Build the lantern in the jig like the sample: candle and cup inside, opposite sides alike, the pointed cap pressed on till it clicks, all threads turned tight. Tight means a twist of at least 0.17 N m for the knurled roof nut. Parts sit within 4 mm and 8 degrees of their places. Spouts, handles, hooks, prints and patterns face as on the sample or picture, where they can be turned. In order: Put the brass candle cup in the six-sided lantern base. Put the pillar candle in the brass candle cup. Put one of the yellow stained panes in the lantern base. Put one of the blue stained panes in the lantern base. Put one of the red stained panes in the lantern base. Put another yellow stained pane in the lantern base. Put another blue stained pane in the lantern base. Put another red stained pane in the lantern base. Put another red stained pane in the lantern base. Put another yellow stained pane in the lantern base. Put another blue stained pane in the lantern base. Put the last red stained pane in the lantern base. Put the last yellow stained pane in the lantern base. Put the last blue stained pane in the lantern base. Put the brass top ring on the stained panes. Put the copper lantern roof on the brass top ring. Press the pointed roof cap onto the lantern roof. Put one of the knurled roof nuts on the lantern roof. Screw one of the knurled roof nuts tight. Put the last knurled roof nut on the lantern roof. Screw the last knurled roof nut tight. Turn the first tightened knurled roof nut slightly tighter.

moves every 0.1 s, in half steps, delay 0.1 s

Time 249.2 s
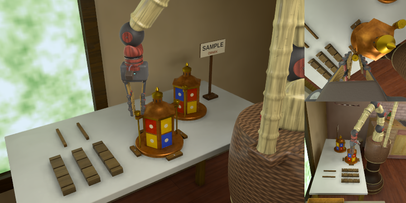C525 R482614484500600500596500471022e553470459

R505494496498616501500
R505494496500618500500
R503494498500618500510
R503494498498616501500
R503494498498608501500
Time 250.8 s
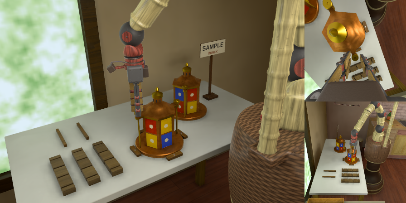C525 R482613483500600500532500405032e553470459

R504496499500382500500
R504498499502382499500
R503498500502382499500
R502498499500382500500
R503496500500384500500
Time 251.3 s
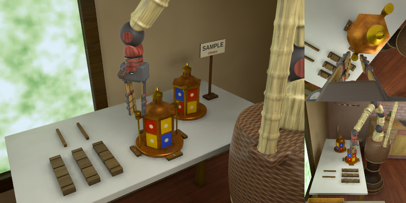C525 R482614483500600500598500479032e553470459

R503496500500384500500
R503496500500382500500
R503496500500382500500
R503496500502384499500
R502496499502384499500
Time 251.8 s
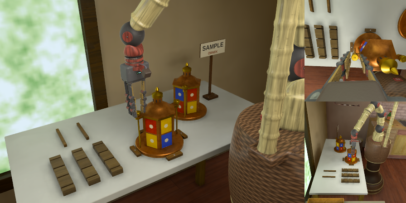C525 R482614484500600500568500573032e553470459

R502496499500382500500
R502496499500382500500
R503496500500384500500
R502496499502384499500
R502496499502382499500
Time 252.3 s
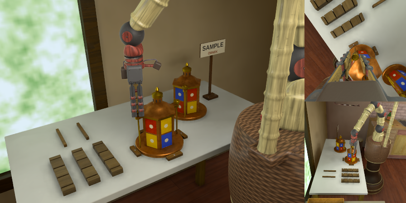C525 R482613484500600500473500596032e553470459

R503496498500382500500
R504498499500384500500
R503498500500384500500
R502496499500382500500
R502496499500382500500
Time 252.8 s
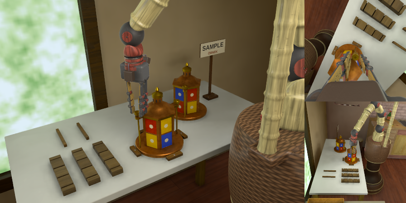C525 R482614483500600500404500527032e552470459

R503496498500384500500
R503496498502384499484
R503496498500382500500
R504496499500390500500
R504496499500428500500
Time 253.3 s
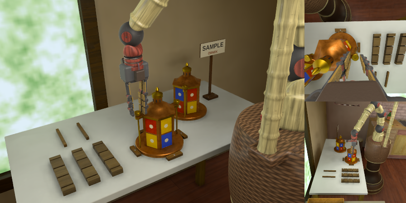C525 R482614483500600500427500431032e552470459

R503496500
hold
hold
hold
hold
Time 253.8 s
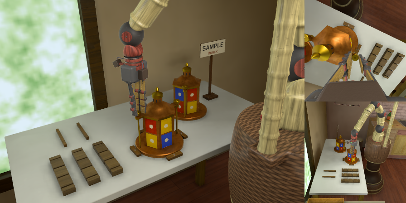C525 R482613483500600500444500417022e552470459

R503498500501546502500
R503498500501590502500
R503498500501614502500
R503496500498618501500
R503496500498620501500
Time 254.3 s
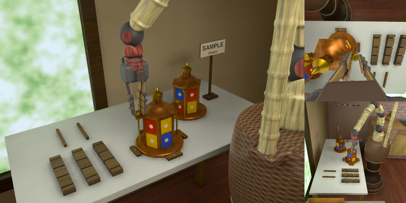C525 R481613483500600500404500473022e553470459

R504496502500618500500
R504496502501618502500
R504496502501618502500
R504496502500618500500
R506496501500618500500
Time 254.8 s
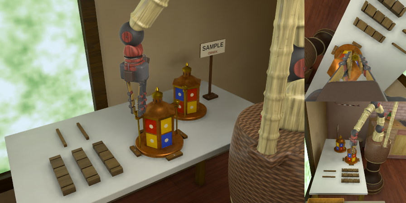C525 R481613483500600500421500561022e553470459

R506496501500618500500
R506496501500618500500
R506496501500618500500
R506496501500620500500
R507496500500620500500
